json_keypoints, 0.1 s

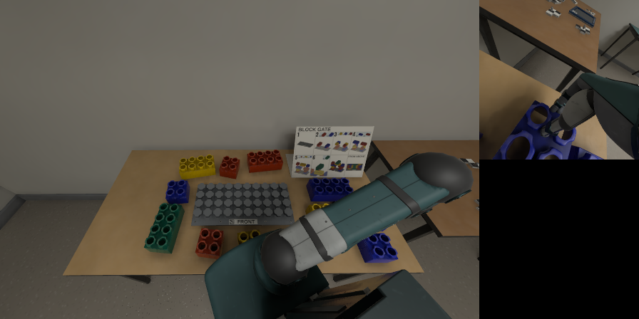R 43 -617 94, 31 7 -95, -47 -86 -21, 29, tips 14 2 126, 19 43 123, 4 50 124. Base. Camera 11 140 856, 60 -27 -75, -41 -91 0
{"arm": {"points": [6.1, -624.9, 207.6, 54.3, -595.6, 98.9, 31.5, -637.5, 88.5], "thumb": [13.6, 2.4, 126.2], "index": [19.0, 42.9, 122.7], "middle": [4.2, 49.6, 124.2]}, "base": [0.0, 0.0, 0.000]}

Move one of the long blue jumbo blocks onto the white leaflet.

{"arm": {"points": [28.1, -623.4, 251.2, 71.0, -597.2, 140.9, 56.9, -626.4, 133.5], "thumb": [16.4, 11.1, 127.1], "index": [19.3, 38.0, 120.5], "middle": [4.2, 44.7, 121.2]}, "base": [0.1, 0.0, 0.000]}
